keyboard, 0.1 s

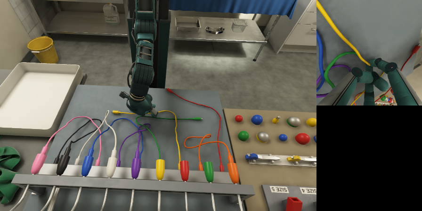R -14 646 455, 36 91 19, 81 -41 43, 14, tips 0 29 107, 7 4 152, -7 4 152. Base. Camera 1526, 2 79 61, 100 -3 0

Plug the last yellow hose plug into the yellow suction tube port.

> x4 index 8 4 3 middle -8 5 2
